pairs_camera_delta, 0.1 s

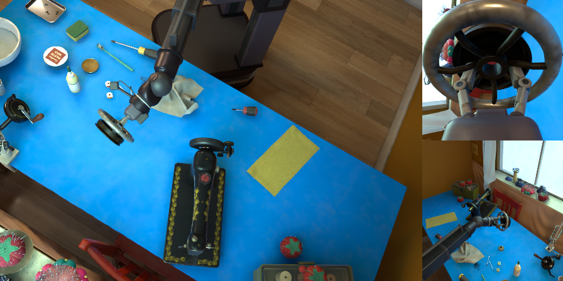R -286 -26 1135, -69 72 -4, -20 -14 97, 44. Camera 1250, 14 -38 -92

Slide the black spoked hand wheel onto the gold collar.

position x=+60 y=-7 z=-14 rotation rx=-2.8 ry=-8.8 rz=-6.1 grip=-9
